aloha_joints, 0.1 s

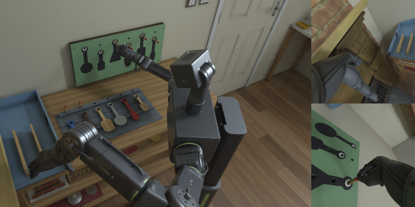R joints -31 43 46 90 24 15 -43, 386 -704 305, 51 -86 6, 76 49 42, 0, tips 13 38 103, 21 43 106, 5 43 105, -8 34 51, -18 33 46. L joints 158 53 -131 96 107 -74 35, 503 295 547, 0 -1 -100, -100 0 0, 81, tips 13 10 103, 18 -89 104, 3 -90 105, -11 -90 102, -24 -88 86. Torso joints 773. Base. Camera 281 711 1276, -8 -70 -71, -99 1 10
[2.754, 0.918, -2.282, 1.681, 1.870, -1.283, 0.607, 1.00, 0.013, 0.010, 0.103, 0.018, -0.089, 0.104, 0.003, -0.090, 0.105, -0.011, -0.090, 0.102, -0.024, -0.088, 0.086, -0.533, 0.750, 0.799, 1.578, 0.412, 0.265, -0.749, 0.00, 0.013, 0.038, 0.103, 0.021, 0.043, 0.106, 0.005, 0.043, 0.105, -0.008, 0.034, 0.051, -0.018, 0.033, 0.046, 0.773, 0.000, 0.000, 0.000]

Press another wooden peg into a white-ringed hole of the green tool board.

[2.749, 0.909, -2.280, 1.676, 1.871, -1.281, 0.610, 1.00, 0.013, 0.010, 0.103, 0.018, -0.089, 0.104, 0.003, -0.090, 0.105, -0.011, -0.090, 0.102, -0.024, -0.088, 0.086, -0.507, 0.792, 0.772, 1.507, 0.415, 0.290, -0.736, 0.00, 0.014, 0.043, 0.102, 0.019, 0.039, 0.103, 0.005, 0.040, 0.104, -0.008, 0.035, 0.051, -0.017, 0.034, 0.046, 0.773, 0.000, 0.000, 0.000]
